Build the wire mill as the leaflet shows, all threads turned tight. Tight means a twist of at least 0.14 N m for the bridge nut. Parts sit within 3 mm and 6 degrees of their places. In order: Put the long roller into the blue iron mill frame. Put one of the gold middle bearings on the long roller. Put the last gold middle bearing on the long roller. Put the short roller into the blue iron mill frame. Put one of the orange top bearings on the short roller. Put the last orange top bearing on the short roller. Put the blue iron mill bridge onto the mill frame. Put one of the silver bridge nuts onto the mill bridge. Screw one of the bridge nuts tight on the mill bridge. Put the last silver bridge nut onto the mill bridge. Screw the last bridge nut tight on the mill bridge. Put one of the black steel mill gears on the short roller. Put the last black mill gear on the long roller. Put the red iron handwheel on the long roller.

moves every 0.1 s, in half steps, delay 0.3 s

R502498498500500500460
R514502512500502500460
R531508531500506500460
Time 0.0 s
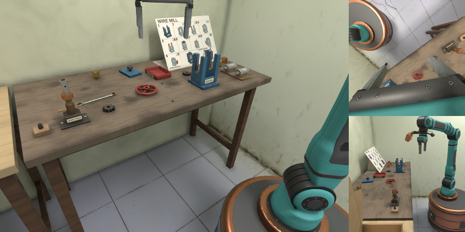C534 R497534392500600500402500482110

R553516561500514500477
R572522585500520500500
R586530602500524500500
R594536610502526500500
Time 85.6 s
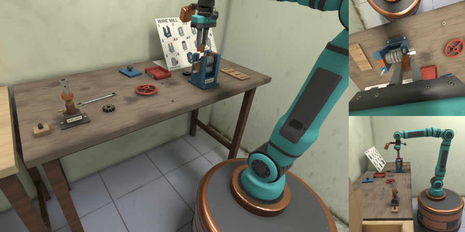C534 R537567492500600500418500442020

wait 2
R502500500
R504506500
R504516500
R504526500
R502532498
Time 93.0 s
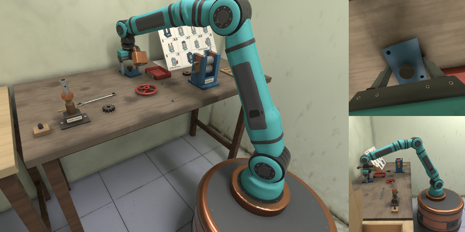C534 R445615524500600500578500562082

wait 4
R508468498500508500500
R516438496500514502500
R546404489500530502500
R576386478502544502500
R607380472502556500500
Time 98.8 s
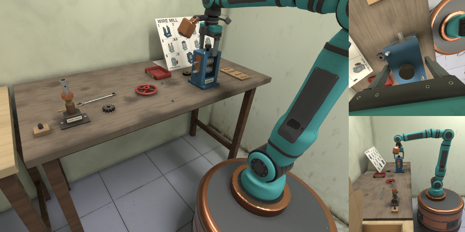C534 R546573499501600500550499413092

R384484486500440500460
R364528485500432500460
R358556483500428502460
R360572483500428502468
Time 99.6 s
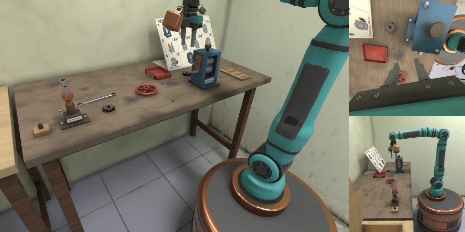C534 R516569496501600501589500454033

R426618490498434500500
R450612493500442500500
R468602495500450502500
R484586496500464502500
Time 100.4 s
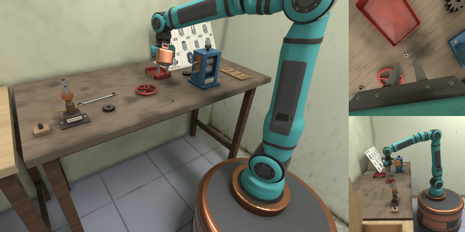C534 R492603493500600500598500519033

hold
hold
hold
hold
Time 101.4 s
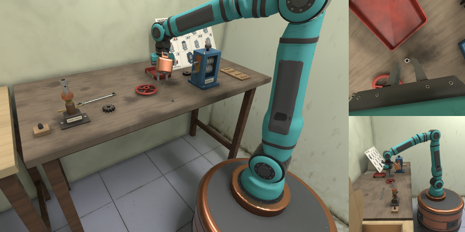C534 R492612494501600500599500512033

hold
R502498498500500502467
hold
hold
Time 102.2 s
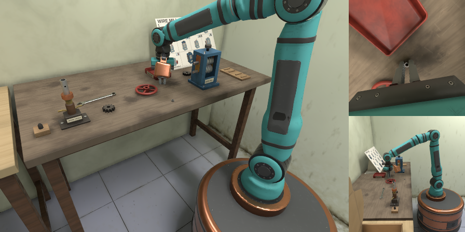C534 R492615494500600499600500509012

R510440498500496500500
R526404495500490500500
R546384493500486500500
R570374489500482500500
R588370486502480500500
R602374484500480498500
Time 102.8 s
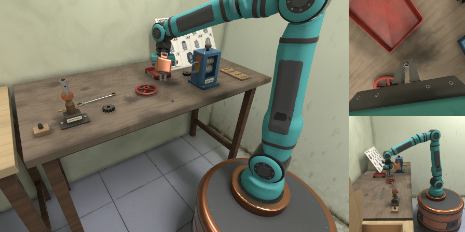C534 R494606494500600499599500512012

R608380482500480498500
R614384482500480498500
R618388482500480500500
R620396481500480500500
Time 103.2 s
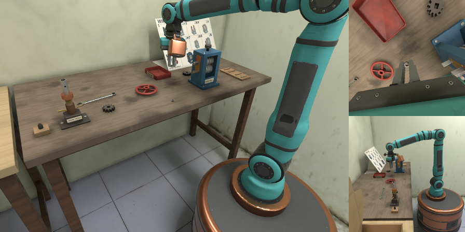C534 R507586492500600499597500523012

R618410482500480498500
R608440484500482498500
R596472486502484498500
R568508491
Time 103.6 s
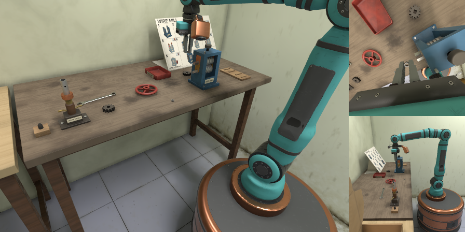C534 R526568489499600499594501534012

R540532493500494498500
R516532496
R504520498500498500500
R502506498
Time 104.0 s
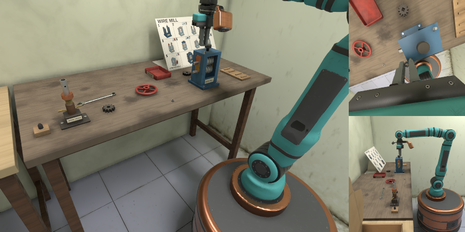C534 R540564487500600500591500542012

hold
hold
hold
hold
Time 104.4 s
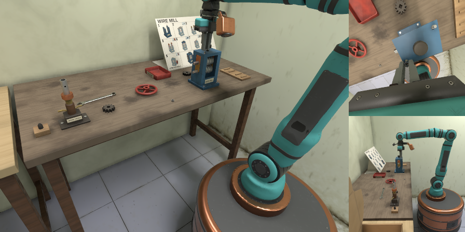C534 R541568487500600499590500543012

R500500498
R500504500
R500508500
R500512500
R500512498
R500512498
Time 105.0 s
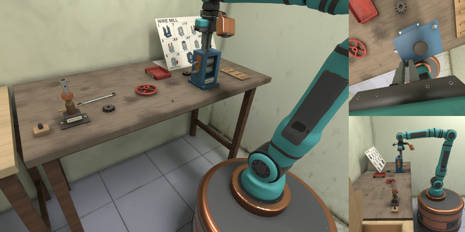C534 R541568487500600499590500543012

R500510498500500498500
hold
hold
hold
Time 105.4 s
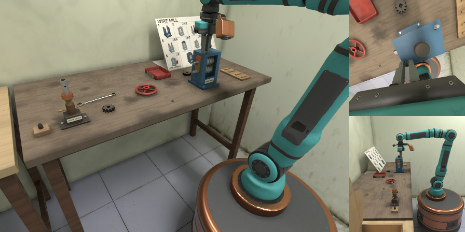C534 R541570487500600499590500543012

R500502500500546500500
R502502500500594500500
R502502498500632500500
R502502498500644500500
R500502498500648500500
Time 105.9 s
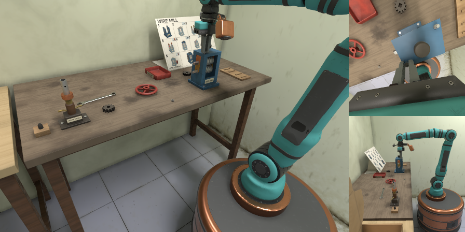C534 R541570487501600499594500533012

R500502498500650500500
R500502498500650500500
R500502498502650500500
R500502498502650500500
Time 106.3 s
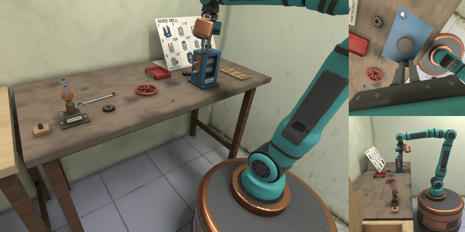C534 R541570487500600499590499456012

R500502498502650500500
R500502498502650500500
R500502498502650500500
R500502498502650500500
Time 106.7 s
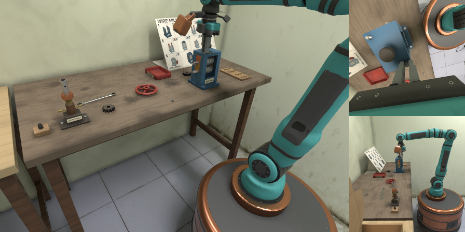C534 R541571487500600499527499404012

R500502498502648500500
R500502498502648500500
R500502500502650500500
R500500500502650498500
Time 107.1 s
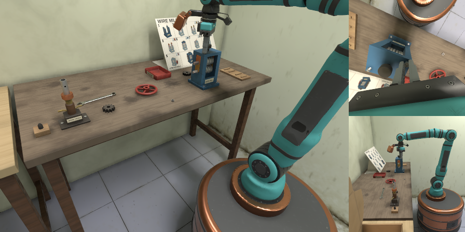C534 R541571487499600500447500415012

R500500500500650498500
R500500500500650498500
R500500500500650500500
R500500500502650498500
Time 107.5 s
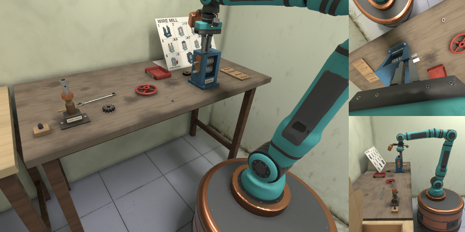C534 R541571487500600500402500482012

R500500500500650498500
R500500500500650498500
R500500500500650500500
R500500500500648498500
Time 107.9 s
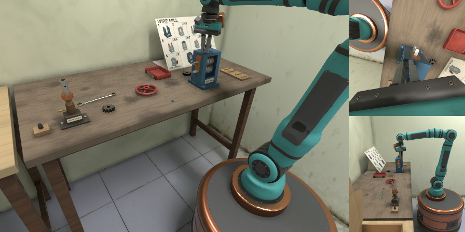C534 R541571487500600500420500561012

R500500500500648500500
R500500500500648500500
R500500500500642500500
R500500500500604500500
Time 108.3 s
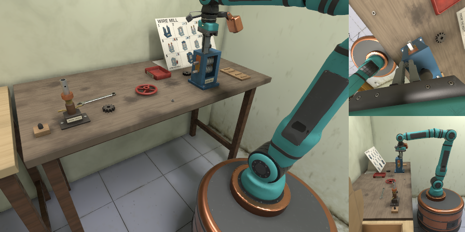C534 R541571487501600500491500600012

R500500500500560500500
hold
hold
hold
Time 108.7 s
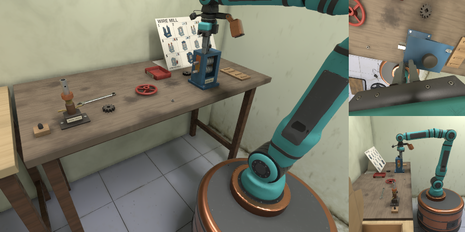C534 R541571487501600499558500581012

hold
R500500500500500500510
R500500500500500500509
hold
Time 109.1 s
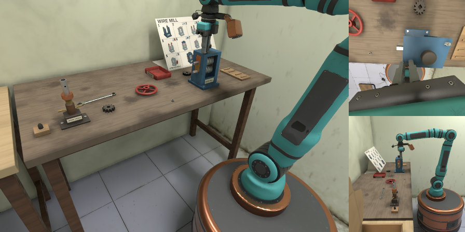C534 R541571487501600499563500578012

hold
R502496496502476500500
R502496496502430500500
R502498498500388500500
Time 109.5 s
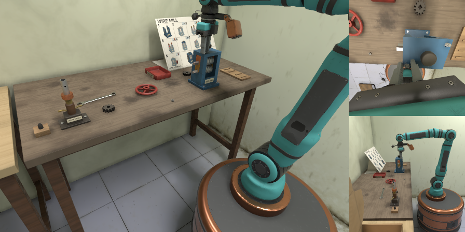C534 R541571487501600499563500578021

R502498498500364500500
R500498498500356500500
R500496498500352500500
R500496496500352500500
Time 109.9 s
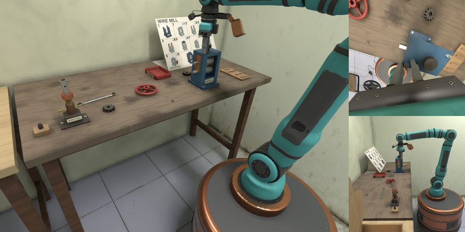C534 R541571487501600499519500598021

R502498498500352500500
R502498498500352502500
R502498498500352502500
R502496498500352502500
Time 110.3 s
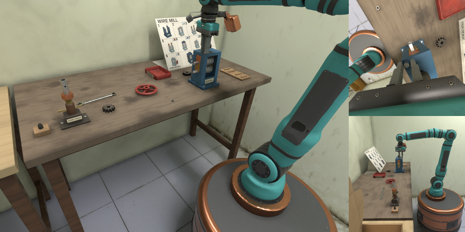C534 R541571487501600500441501581021

R502496498500352502500
R502496498500352500500
R502498498500352500500
R500498498500352500500
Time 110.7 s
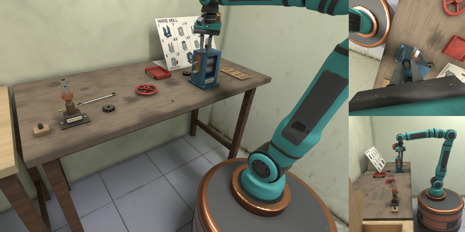C534 R541571487501600500401501511021

R500498498500352502500
R500498498500352502500
R502498498498352502500
R502498498498352500500
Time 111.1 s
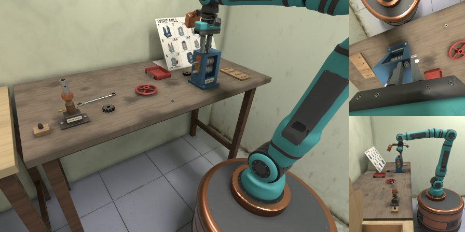C534 R541571487501600500425501434021

R502496500498352500500
R500496500500352500500
R500496500500352500500
R502498498500352500500
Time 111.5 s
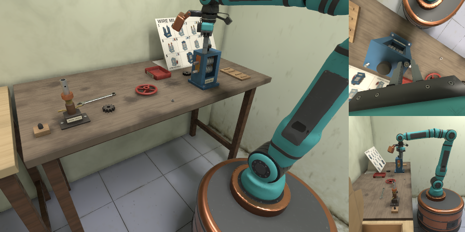C534 R541571487501600500499500400021

R502498498498352500500
R502498498498352500500
R500498498498370500500
R500498498500412500500
